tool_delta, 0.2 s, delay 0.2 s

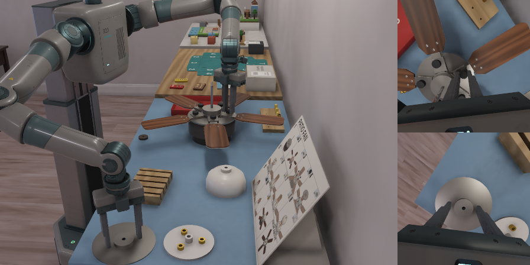R -223 754 894, 0 100 0, 91 0 42, 79. L 119 633 1554, 0 100 0, 78 0 -62, 23. Base. Camera 771, -1 43 90, 100 1 0

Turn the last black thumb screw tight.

R500500500 L500500500500500622477 B500500500
